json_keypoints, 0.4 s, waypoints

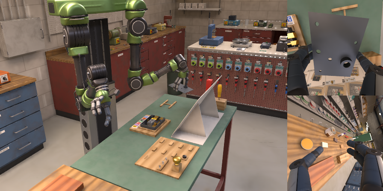R 501 -394 1260, 69 -62 -38, 0 -52 85, 60, tips 0 -39 145, 12 38 146, -12 38 146. L 210 530 1064, -17 -2 -99, 0 100 -2, 103, tips 0 61 145, 12 -59 146, -12 -59 146. Base. Camera 1337 -963 1760, -66 65 -38, 71 71 -3
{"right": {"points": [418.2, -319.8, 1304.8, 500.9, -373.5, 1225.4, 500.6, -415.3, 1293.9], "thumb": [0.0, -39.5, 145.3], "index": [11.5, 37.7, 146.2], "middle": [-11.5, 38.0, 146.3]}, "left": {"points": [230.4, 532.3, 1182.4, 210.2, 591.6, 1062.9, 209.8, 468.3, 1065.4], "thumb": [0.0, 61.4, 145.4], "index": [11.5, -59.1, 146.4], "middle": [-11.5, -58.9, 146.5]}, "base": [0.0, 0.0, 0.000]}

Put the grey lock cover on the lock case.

{"right": {"points": [417.8, -320.5, 1304.7, 500.5, -374.0, 1225.2, 500.2, -416.0, 1293.9], "thumb": [0.0, -40.0, 145.3], "index": [11.5, 37.9, 146.1], "middle": [-11.5, 38.8, 146.8]}, "left": {"points": [300.6, 383.6, 1217.5, 290.9, 436.0, 1097.0, 254.1, 334.0, 1104.7], "thumb": [0.0, 42.9, 146.8], "index": [11.5, -43.9, 147.6], "middle": [-11.5, -43.8, 147.7]}}
